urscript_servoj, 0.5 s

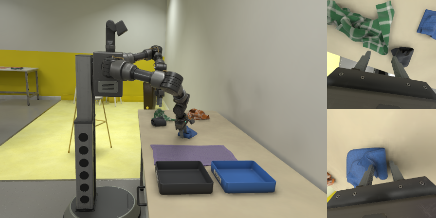R joints 83 37 -115 102 -38 -15 5, 536 -180 844, 24 33 -91, -54 -74 -40, 44. L joints 107 29 -123 127 -62 -2 13, 418 215 957, 0 0 -100, 18 -98 0, 60. Torso joints 781. Base. Camera 139 -1819 1385, 15 96 -22, 99 -14 5
servoj([1.4542, 0.6382, -2.0108, 1.7885, -0.6658, -0.2571, 0.0818]) # right
rq_move(154) # right
servoj([1.8754, 0.5115, -2.1395, 2.2180, -1.0785, -0.0279, 0.2295]) # left
rq_move(116) # left
set_torso([0.781])
set_base([0.000, 0.000, 0.0000])

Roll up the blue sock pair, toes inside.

servoj([1.4487, 0.6411, -2.0089, 1.7852, -0.6562, -0.2533, 0.0750]) # right
rq_move(160) # right
servoj([1.8753, 0.5121, -2.1398, 2.2176, -1.0783, -0.0278, 0.2285]) # left
